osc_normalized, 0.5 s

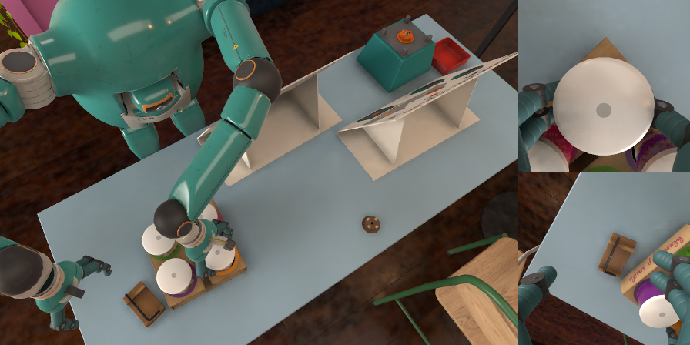R 541 -308 939, 6 0 -100, -68 73 -4, 95, tips 0 -57 145, 12 56 146, -12 55 147. L 574 -34 857, 18 18 -97, 69 -72 -1, 65, tips 0 42 145, 12 -40 142, -12 -40 142. Base. Camera 786 -31 1706, -38 20 -90, 48 88 -1

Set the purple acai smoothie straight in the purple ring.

[0.000, 0.000, 0.000, 0.000, 0.000, 0.000, -0.52, 0.000, 0.000, 0.000, 0.000, 0.000, 0.000, 0.000, 0.000, 0.000, 0.003, 0.000, -0.073, 0.000, 0.000, 0.000, 0.18, 0.000, 0.111, 0.024, 0.000, -0.098, 0.022, 0.000, -0.093, 0.019, 0.000, 0.000, 0.000]
